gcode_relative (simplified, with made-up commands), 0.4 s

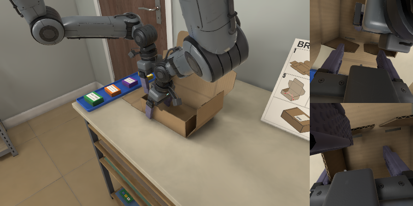R 359 74 17, 5 31 -95, 100 -9 3, 94. L 400 120 88, 2 -9 -100, -99 11 -3, 75. Base. Camera -183 -434 560, 59 57 -57, 65 -76 -8

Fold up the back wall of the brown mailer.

T1 G91 G1 X0.0 Y0.0 Z0.0 A0.0 B0.0 C0.0 S93.6
T2 G91 G1 X0.3 Y-0.1 Z-4.8 A0.0 B0.0 C0.0 S55.7
